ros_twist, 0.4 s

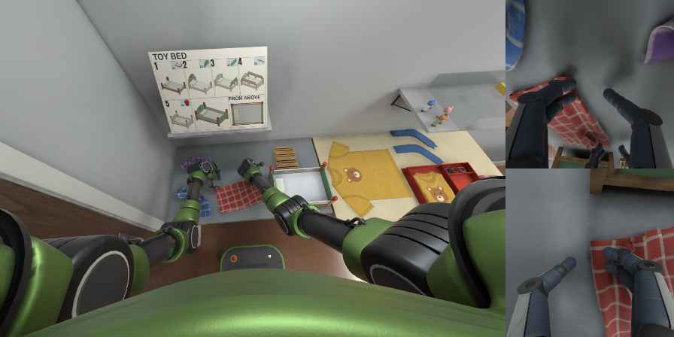R 568 -31 31, 1 -20 -98, -98 -19 3, 40, tips 0 -29 146, 12 28 146, -12 28 146. L 537 175 31, -15 -16 -97, 97 -23 -12, 40, tips 0 29 145, 12 -28 147, -12 -28 146. Base. Camera 99 -3 1004, 47 -3 -88, -6 -100 0

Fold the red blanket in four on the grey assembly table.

right_twist: {linear: {x: 0.016, y: 0.003, z: 0.000}, angular: {x: 0.00, y: 0.00, z: 0.00}}
right_gripper: {position: 0.040}
right_thumb: {thumb_x: 0.000, thumb_y: 0.000, thumb_z: 0.000}
right_index: {index_x: 0.000, index_y: 0.000, index_z: 0.000}
right_middle: {middle_x: 0.000, middle_y: 0.000, middle_z: 0.000}
left_twist: {linear: {x: 0.013, y: 0.003, z: 0.002}, angular: {x: 0.00, y: -0.01, z: 0.00}}
left_gripper: {position: 0.040}
left_thumb: {thumb_x: 0.000, thumb_y: 0.000, thumb_z: 0.000}
left_index: {index_x: 0.000, index_y: 0.000, index_z: 0.000}
left_middle: {middle_x: 0.000, middle_y: 0.000, middle_z: 0.000}
cmd_vel: {linear: {x: 0.000, y: 0.000}, angular: {z: 0.000}}
